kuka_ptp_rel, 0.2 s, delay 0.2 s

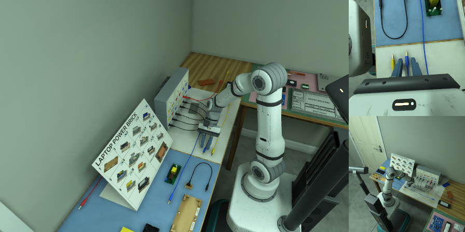R joints 36 12 134 30 55 -146, 354 -99 30, 2 50 -86, 100 -4 0, 23. Torso joints 411. Base. Camera 225 673 965, 27 -68 -68, -94 -35 -1

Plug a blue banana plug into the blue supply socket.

PTP_REL {A1 0.04, A2 0.39, A3 0.11, A4 0.15, A5 -0.34, A6 -0.34}
GRIP(0.0)
